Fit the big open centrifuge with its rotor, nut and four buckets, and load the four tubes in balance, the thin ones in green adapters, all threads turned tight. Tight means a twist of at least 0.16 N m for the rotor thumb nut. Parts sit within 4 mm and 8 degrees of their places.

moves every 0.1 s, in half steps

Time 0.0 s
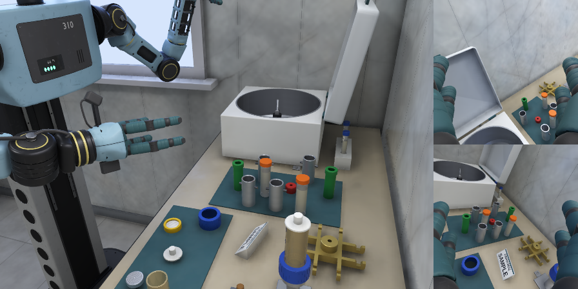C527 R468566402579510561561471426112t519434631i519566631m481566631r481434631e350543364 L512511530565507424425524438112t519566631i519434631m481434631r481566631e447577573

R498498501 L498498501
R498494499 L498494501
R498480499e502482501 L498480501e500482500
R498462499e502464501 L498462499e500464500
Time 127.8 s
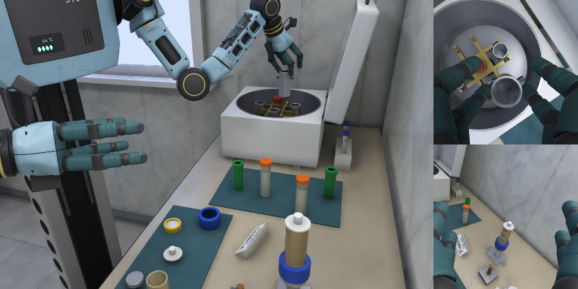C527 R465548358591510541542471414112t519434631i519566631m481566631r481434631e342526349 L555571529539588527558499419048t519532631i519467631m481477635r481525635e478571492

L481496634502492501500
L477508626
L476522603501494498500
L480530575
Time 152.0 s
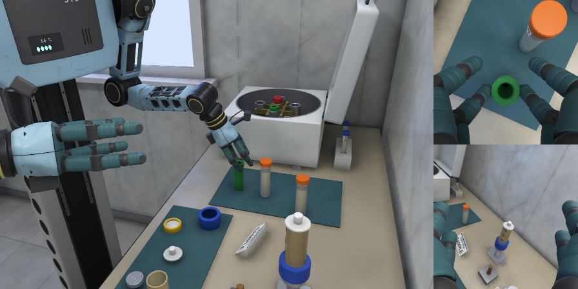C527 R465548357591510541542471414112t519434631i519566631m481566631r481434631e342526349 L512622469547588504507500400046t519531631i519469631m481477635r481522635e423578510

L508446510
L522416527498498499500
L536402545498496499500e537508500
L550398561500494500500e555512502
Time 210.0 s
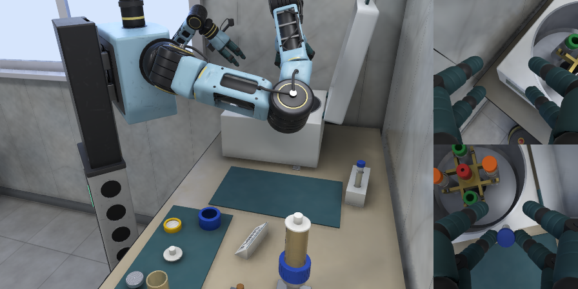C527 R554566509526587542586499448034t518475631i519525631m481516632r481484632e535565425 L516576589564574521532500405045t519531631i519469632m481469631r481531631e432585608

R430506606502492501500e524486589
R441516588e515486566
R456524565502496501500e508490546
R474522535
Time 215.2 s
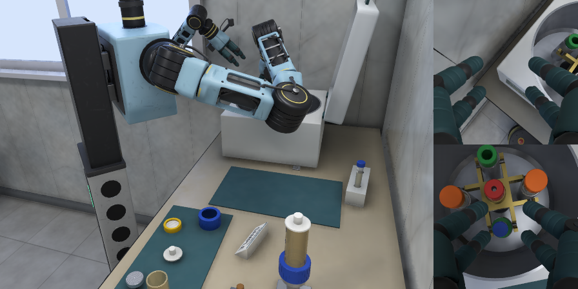C527 R548587530526586544585500448034t518475631i519525631m481525631r481475631e536571436 L516576589564574521532500405045t519531631i519469632m481469631r481531631e432585608

R519476406500528500500
R523496384500534500500
R523506374500538500500e467482390
R524512370498540499500
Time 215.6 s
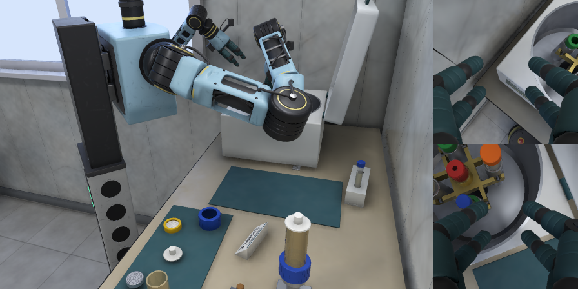C527 R552586511534586538574501432034t518475631i519525631m481525631r481475631e533569422 L516576589564574521532500405045t519531631i519469632m481469631r481531631e432585608

R525514368498542499500
R525514368498542499500
R525514368498542501500
R524514370498540501500
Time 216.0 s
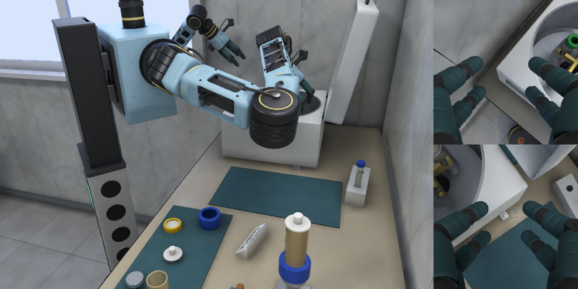C527 R556588491542586530558500418034t518475631i519525631m481525631r481475631e523562402 L516576589564574521532500405045t519531631i519469632m481469631r481531631e432585608

R524514370500540500500
R524514370500540500500
R524512370498540499500
R526512372498540499500
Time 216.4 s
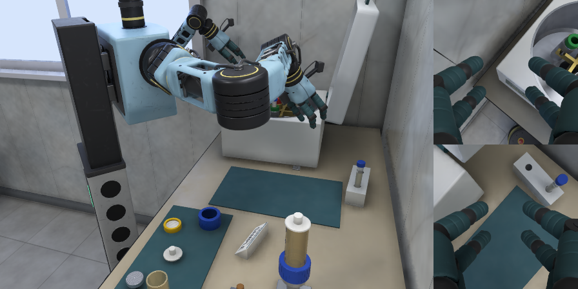C527 R561591469547586520537501407034t518475631i519525631m481526631r481475631e507546387 L516576589564574521532500405045t519531631i519469632m481469631r481531631e432585608

R527512377498538499500e417420470
R536516396500534500500
R551518425500526500500
R573526458498516499500
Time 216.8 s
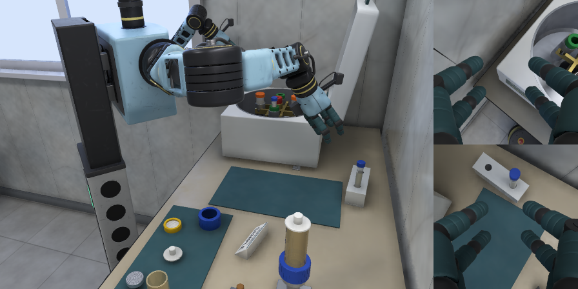C527 R569594450551586509517501401034t518475631i519525631m481526631r481475631e496535383 L516576589564574521532500405045t519531631i519469632m481469631r481531631e432585608

R594534488498508499500
R598534504
R586530511
R560520510
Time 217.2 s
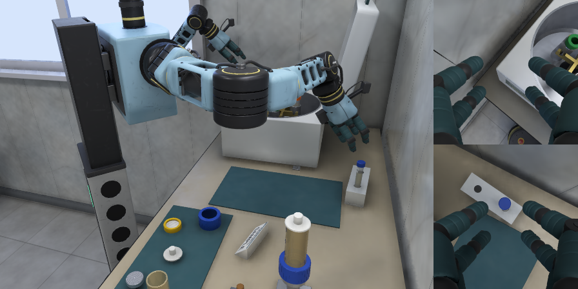C527 R585600449550586507514500401034t518475631i519525631m481526631r481475631e506545386 L516576589564574521532500405045t519531631i519469632m481469631r481531631e432585608

R531510508
hold
hold
R498498501500500500500
R498500501
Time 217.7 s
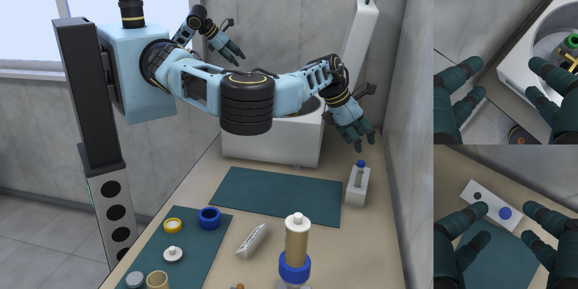C527 R587600450551586507514500401034t518475631i519525631m481526631r481475631e509549388 L516576589564574521532500405045t519531631i519469632m481469631r481531631e432585608

R499502502
R512512503
R524526504
R536542505
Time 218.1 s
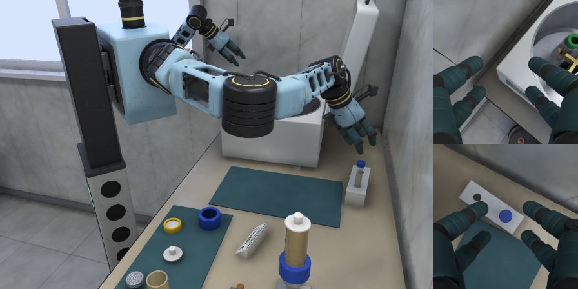C527 R589602450550586507514500401034t518475631i519525631m481526631r481475631e510551389 L516576589564574521532500405045t519531631i519469632m481469631r481531631e432585608

R538552506
R528552505
R514548504
R504540501
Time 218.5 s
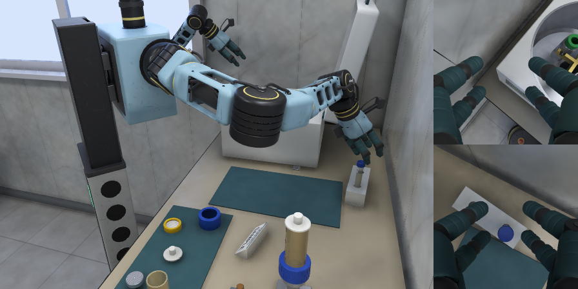C527 R595611451550586507514500401034t518475631i519525631m481526631r481475631e514557392 L516576589564574521532500405045t519531631i519469632m481469631r481531631e432585608

R498534499
hold
hold
R498502501
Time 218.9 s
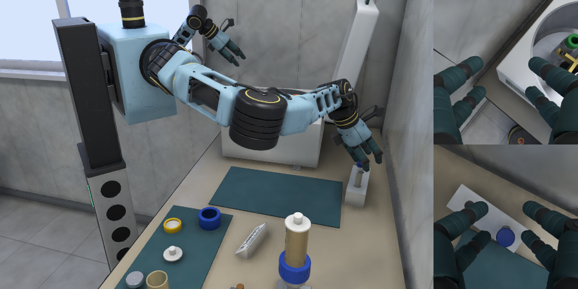C527 R595616451550586507514500401034t518475631i519525631m481526631r481475631e514558393 L516576589564574521532500405045t519531631i519469632m481469631r481531631e432585608

hold
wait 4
R498496501
hold
hold
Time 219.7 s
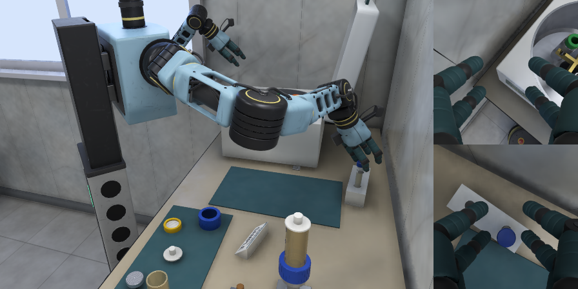C527 R595616451550586507514500401034t518475631i519525631m481526631r481475631e514558393 L516576589564574521532500405045t519531631i519469632m481469631r481531631e432585608

hold
Rm500493500r500508500
Rm500491500r500509500
Rm500491500r500509500
Rm500490499r500509499
